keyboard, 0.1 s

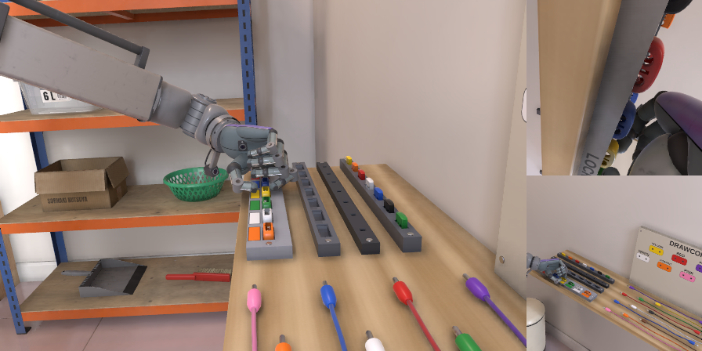R -9 187 575, 1 38 -93, 100 0 1, 4, tips 18 31 104, 18 64 105, 6 36 86, -8 31 78, -18 32 70. Base. Camera 212, -1 28 96, 100 5 0

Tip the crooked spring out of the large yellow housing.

> f1
